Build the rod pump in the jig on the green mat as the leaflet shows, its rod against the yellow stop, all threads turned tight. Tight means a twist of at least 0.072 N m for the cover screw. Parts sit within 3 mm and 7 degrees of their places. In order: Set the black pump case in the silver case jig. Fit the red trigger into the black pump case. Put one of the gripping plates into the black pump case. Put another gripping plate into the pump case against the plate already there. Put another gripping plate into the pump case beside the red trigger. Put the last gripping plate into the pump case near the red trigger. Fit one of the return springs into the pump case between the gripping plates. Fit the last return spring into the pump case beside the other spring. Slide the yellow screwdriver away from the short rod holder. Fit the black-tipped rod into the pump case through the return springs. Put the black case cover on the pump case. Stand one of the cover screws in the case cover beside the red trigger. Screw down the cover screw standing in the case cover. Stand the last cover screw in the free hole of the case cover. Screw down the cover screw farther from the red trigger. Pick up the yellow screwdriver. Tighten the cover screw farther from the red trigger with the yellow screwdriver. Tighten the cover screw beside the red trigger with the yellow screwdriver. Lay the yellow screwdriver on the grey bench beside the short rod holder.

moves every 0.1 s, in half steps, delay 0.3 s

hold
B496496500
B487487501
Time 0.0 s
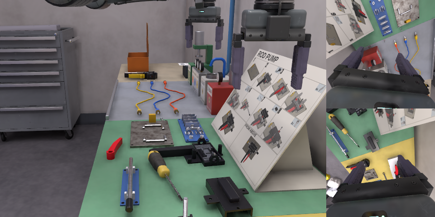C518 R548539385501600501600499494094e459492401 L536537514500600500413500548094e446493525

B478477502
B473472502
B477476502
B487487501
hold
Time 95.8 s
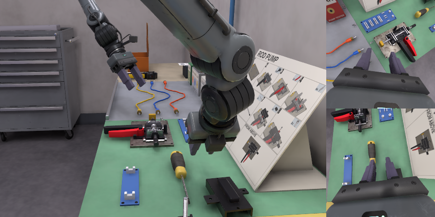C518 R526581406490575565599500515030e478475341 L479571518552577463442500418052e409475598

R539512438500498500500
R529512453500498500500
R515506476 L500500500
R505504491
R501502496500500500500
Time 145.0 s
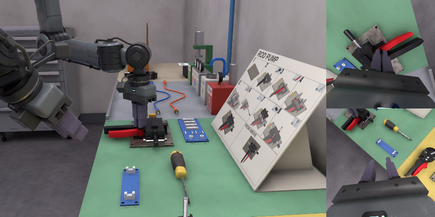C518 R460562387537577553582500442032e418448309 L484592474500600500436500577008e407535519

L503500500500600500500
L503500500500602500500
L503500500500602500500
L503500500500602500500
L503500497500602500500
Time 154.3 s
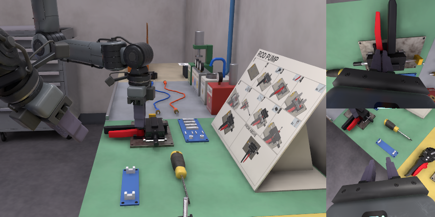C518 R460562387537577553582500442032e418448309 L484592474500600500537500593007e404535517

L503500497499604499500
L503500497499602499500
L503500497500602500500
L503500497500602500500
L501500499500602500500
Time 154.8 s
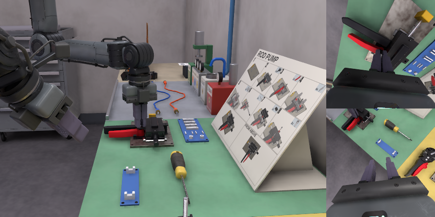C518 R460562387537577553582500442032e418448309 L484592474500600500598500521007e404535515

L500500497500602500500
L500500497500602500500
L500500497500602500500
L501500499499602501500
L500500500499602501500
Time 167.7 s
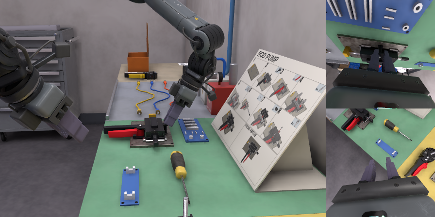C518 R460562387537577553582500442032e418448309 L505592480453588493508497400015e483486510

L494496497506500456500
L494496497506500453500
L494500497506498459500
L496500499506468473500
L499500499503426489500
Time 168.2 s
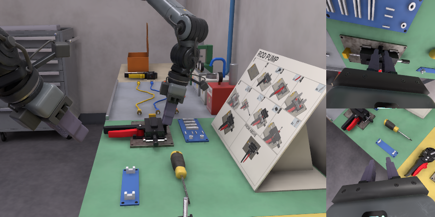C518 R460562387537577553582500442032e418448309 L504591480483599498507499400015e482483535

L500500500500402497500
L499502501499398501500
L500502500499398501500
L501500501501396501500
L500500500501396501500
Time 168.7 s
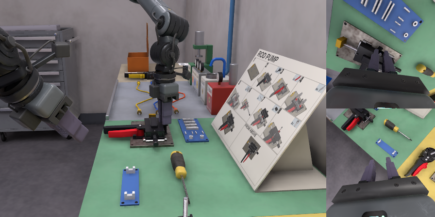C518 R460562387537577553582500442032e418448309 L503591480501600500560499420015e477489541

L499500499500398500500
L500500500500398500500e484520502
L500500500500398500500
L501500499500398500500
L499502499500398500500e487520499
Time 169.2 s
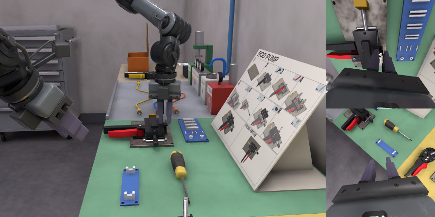C518 R460562387537577553582500442032e418448309 L503591480500600500600500506015e473497541

L499500499500396500500e500502500
L500500500500396500500e500500500
L501500501500398500500e500500500
L499502501500398500500e497504500
L500500500500398500500
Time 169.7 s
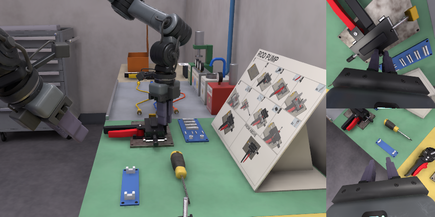C518 R460562387537577553582500442032e418448309 L503591479500600500550500586015e470500541

L500500500500398500500
L499500499500428500500
L500500500500470500500
hold
hold
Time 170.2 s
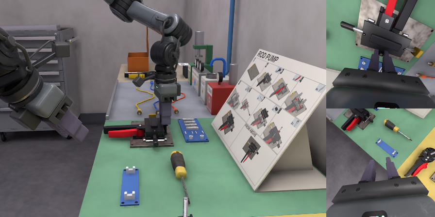C518 R460562387537577553582500442032e418448309 L503591480500600500459500591015e467504541

hold
hold
L500500500500500500485
hold
hold
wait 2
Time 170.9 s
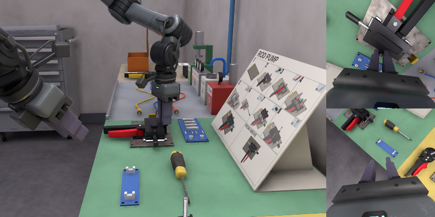C518 R460562387537577553582500442032e418448309 L503591480500600500453500589015e467504541

hold
L500500500500514500500
L500500500500552500500e513484504
L500500500500588500500
L500500500500602500500
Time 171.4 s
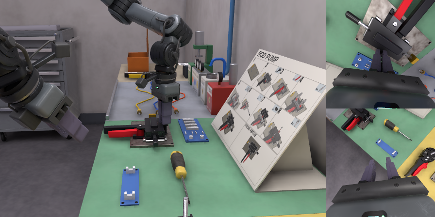C518 R460562387537577553582500442032e418448309 L503592480500600500457500590008e467504541

L500500500500602500500
L500500500500604500500
L499502499500604500500e521470498
L499502499500604500500
L499502499500604500500
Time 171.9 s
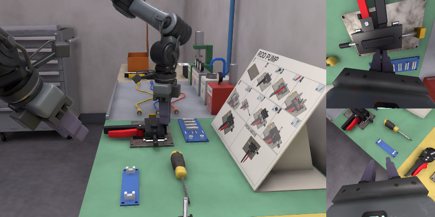C518 R460562387537577553582500442032e418448309 L503592480500600500546500589008e472498542

L499502499500604500500
L499502499500604500500
L499502499500604500500e520470491
L499502499500604500500
L499502499500602500500
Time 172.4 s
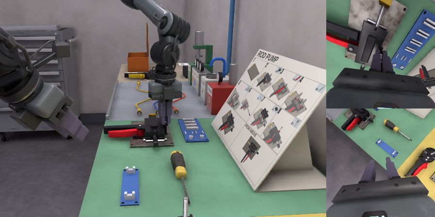C518 R460562387537576553582500442032e418448309 L503592480500600500600500509008e477490541

L499502499500602500500
L499502499500604500500e519468485
L499502499500604500500
L499502499500604500500
L499500499500604500500
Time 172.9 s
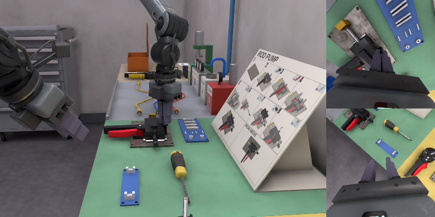C518 R460562387537577553582500442032e418448309 L503592480500600500562500422008e482481538

L499500499500604500500e518466476
L499500499500604500500e510478487
L499500499500602500500e503494497
L499500499500602500500e501498499
L499500499500604500500e500500500
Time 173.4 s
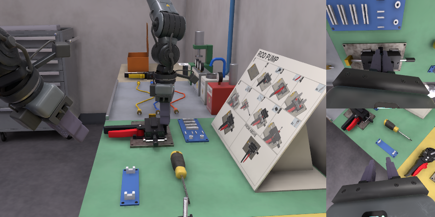C518 R460562387537577553582500442032e418448309 L503592480500600500468500405008e486474533

L499500499500604500500e501498496
L499500499500604500500e501496496
L499500499500604500500e500498500
L500500500500604500500e500502500
L500500500500604500500e503494497
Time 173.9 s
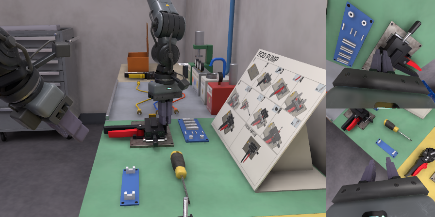C518 R460562387537577553582500442032e418448309 L503592480500600500403500474008e486473533

L500500500500604500500
L499500499500604500500
L499500499500604500500
L500500500500590500500
L500500500500550500500
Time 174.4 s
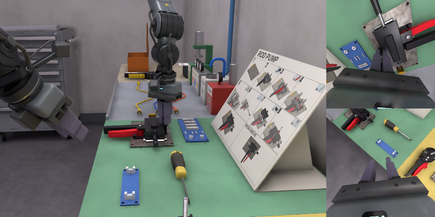C518 R460562387537577553582500442032e418448309 L503592480500600500426500567008e488469530

hold
L500500500500502500500
hold
hold
L500500500500500500510
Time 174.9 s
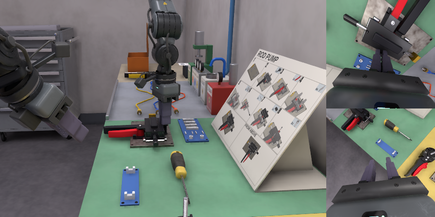C518 R460562387537577553582500442032e418448309 L503592480500600500460500592008e489465526

L500500500500500500507
hold
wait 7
L500500500500486500500
L500500500500446500500
L500500500500412500500
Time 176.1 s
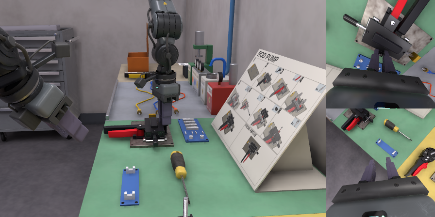C518 R460562387537577553582500442032e418448309 L503592480500600500460500592015e489465526

L500500500500400500500
L500500500500396500500
L500502500500396500500
L500502500500396500500
L500500500500396500500
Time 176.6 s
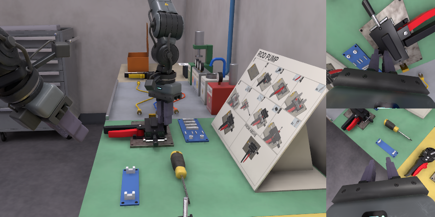C518 R460562387537577553582500442032e418448309 L503592480500600500412500547015e487472532

L501500501500396500500
L500500500500398500500
L500500500500398500500
L499500499500396500500
L500500500500396500500
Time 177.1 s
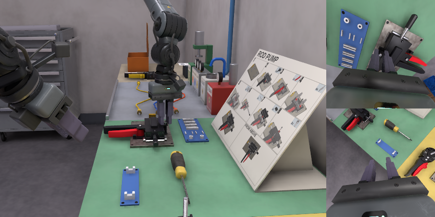C518 R460562387537577553582500442032e418448309 L503592480500600500412500452015e482482538

L500500500500396500500
L500500500500396500500
L500500500500396500500
L500502500500398500500e486522500
L500502500500398500500
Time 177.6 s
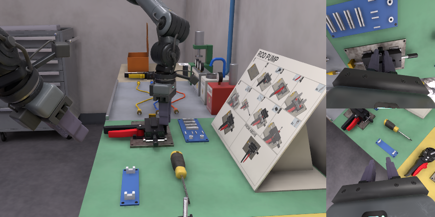C518 R460562387537577553582500442032e418448309 L503592480500600500493499400015e477490541

L500500500500396500500
L500500500501396501500
L500500500501396501500
L500500497500396500500
L500500500500396500500e490514499
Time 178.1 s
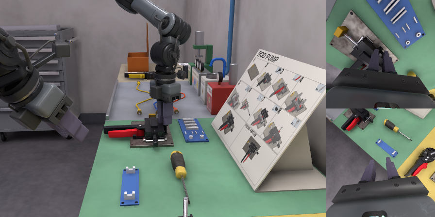C518 R460562387537577553582500442032e418448309 L503592480500600500579500439015e472497541

L499500501500398500500e497504500
L503498500501398499500e503498500
L500500500500396500500e501500499
L499500499500396500500e503498500
L500500500500396500500
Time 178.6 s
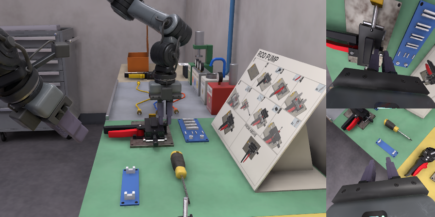C518 R460562387537577553582500442032e418448309 L503592480500600500594500533015e470501541

L501500499500396500500e499500499
L499500499500396500500
L500500500500396500500
L499502501500396500500e484522499
L499500501500410500500
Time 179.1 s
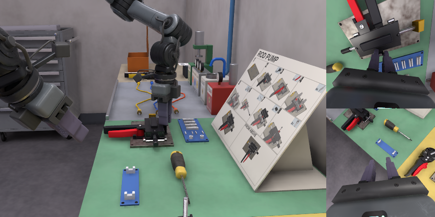C518 R460562387537577553582500442032e418448309 L503592480500600500524500597015e469502541

L501500499500450500500
L501500499500484500500
L500500500
hold
hold
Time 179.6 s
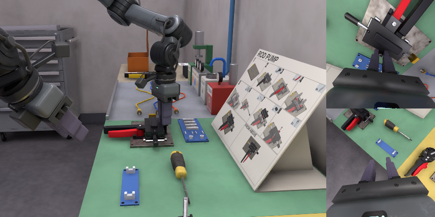C518 R460562387537577553582500442032e418448309 L503592479500600500454500589015e466505540

L500500500500502500485
hold
L500500500500500500500
hold
hold
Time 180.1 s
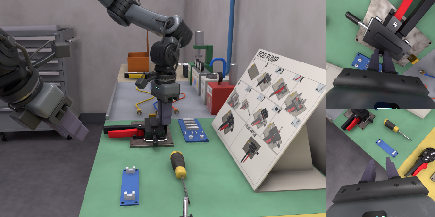C518 R460562387537577553582500442032e418448309 L503592480500600500454500589015e466505540

hold
hold
L500500500500532500500
L500500500500574500500
L500500500500596500500
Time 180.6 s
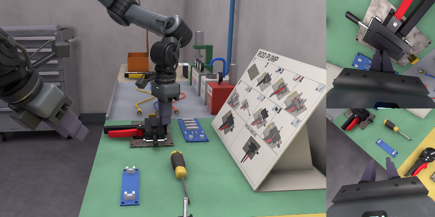C518 R460562387537577553582500442032e418448309 L503592480500600500454500589008e466505540

L500500500500602500500e520472505
L500500500500604500500
L501500499500604500500
L501500499500604500500
L501500499500604500500
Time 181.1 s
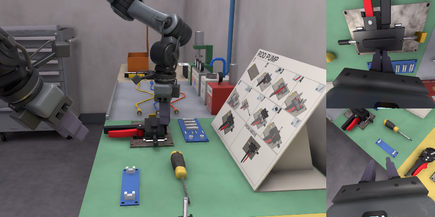C518 R460562387537576553582500442032e418448309 L503592480500600500537500593008e471500541

L499500499500604500500e521472498
L499500499500604500500
L499500499500604500500
L499500499500604500500
L499500499500604500500
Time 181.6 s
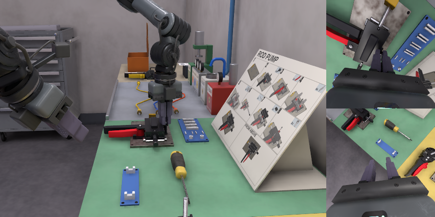C518 R460562387537577553582500442032e418448309 L503592480500600500598500520008e476493541

L499500499500604500500e521466490
L499500499500604500500
L499500499500602500500
L499500499500602500500
L499500499500604500500
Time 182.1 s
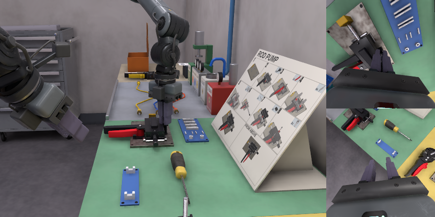C518 R460562387537576553582500442032e418448309 L503592480500600500570500428008e481484539

L499500499500604500500e518464481
L497500500500604500500
L497500500500604500500
L497500500500604500500e510482487
L497500500500602500500e503496497
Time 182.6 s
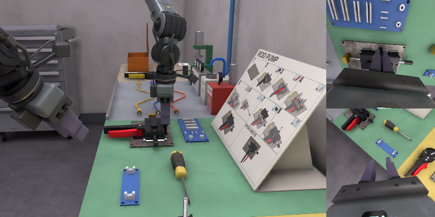C518 R460562387537576553582500442032e418448309 L503592480500600500478500402008e485476535

L499500499500604500500e500502500
L499500499500604500500e500498500
L500500500500604500500e500498500
L500500500500604500500e500498500
L500500500500604500500e501496499
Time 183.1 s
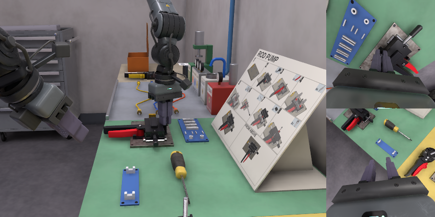C518 R460562387537577553582500442032e418448309 L503592480500600500406500465008e486473533

L500500500500604500500
L500500500500602500500
L500500500500602500500
L500500500500602500500
L500500500500572500500
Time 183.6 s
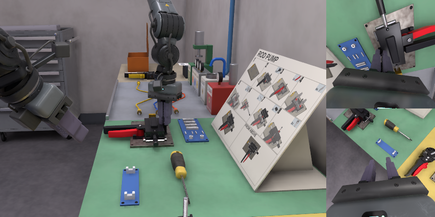C518 R460562387537577553582500442032e418448309 L503592480500600500419500559008e488470530

L501500499500530500500
hold
hold
hold
hold
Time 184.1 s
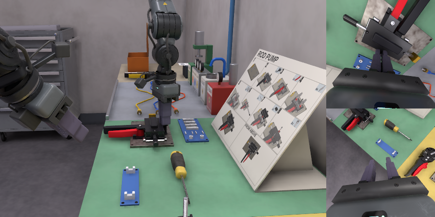C518 R460562387537577553582500442032e418448309 L503592480500600500460500592008e489465526

L500500500500500500510
L500500500500500500507
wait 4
L500500500500488500500
L500500500500448500500
L500500500500412500500
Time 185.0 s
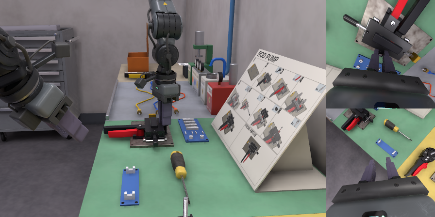C518 R460562387537577553582500442032e418448309 L503592480500600500460500592015e489465526

L500500500500398500500
L500500500500396500500
L500500500500396500500
L500500500500396500500
L500500500500396500500
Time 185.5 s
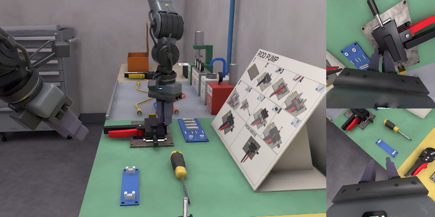C518 R460562387537577553582500442032e418448309 L503592480500600500408500538015e487472532

L500500500500396500500
L500500500500398500500
L500502500501398499500
L500502500500396500500
L500500500500396500500
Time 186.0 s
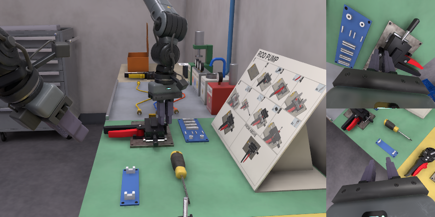C518 R460562387537577553582500442032e418448309 L503592480500600499417499444015e482481538

L501500501500396500500
L500500500500396500500
L499500499500396500500
L500500500500398500500
L500500500500398500500
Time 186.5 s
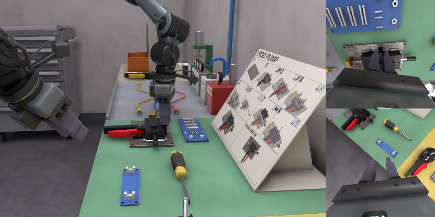C518 R460562387537577553582500442032e418448309 L503592480500600500503500400015e477490541

L500500500500396500500
L500500500500396500500e486520498
L500502500500396500500
L501500499500396500500
L499500499500398500500e490516496
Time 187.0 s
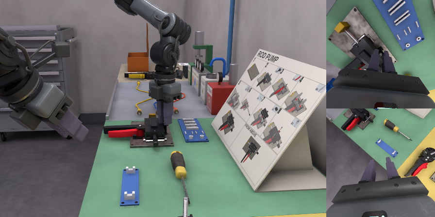C518 R460562387537577553582500442032e418448309 L503592480500600500585500447015e472497542

L499500499500398500500e497506497
L500500500500396500500e503498500
L500500500500396500500
L500500500500396500500e500500500
L499500499499396501500e503498500
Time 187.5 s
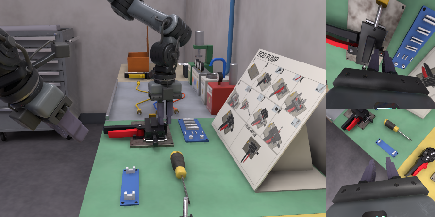C518 R460562387537577553582500442032e418448309 L503592480500600500591500542015e470501541

L503498500500396500500e503496500
L501500501500396500500
L500500500500396500500
L497502500500396500500e484520496
L500500500500410500500
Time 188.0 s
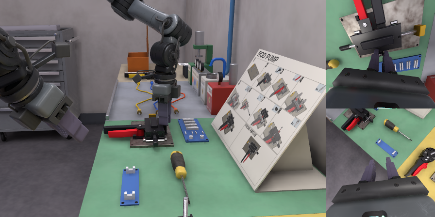C518 R460562387537577553582500442032e418448309 L503592480500600500514500599015e469502541

L503500500500450500500
L500500500500484500500
hold
hold
L500500500500502500485
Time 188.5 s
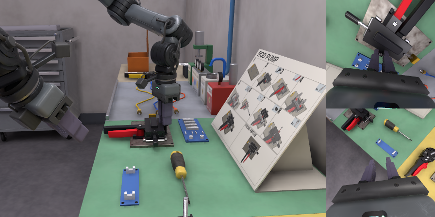C518 R460562387537577553582500442032e418448309 L503592480500600500453500588015e466505540

hold
hold
hold
hold
hold
L500500500500512500500
